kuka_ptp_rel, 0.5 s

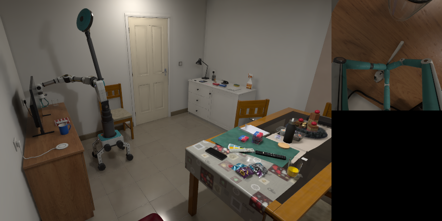R joints 107 44 -118 50 -71 78 78, 705 -411 818, 0 -1 -100, -24 97 -1, 0, tips 0 -8 167, 5 4 168, -4 3 167. Torso joints 255. Base. Camera 555 2446 1718, -48 -79 -37, -85 53 -1

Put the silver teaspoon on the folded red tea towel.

PTP_REL {A1 5.76, A2 2.93, A3 -2.45, A4 7.08, A5 0.79, A6 1.59, A7 3.14}
GRIP(0.5)
SET_torso({t1 -1.6})
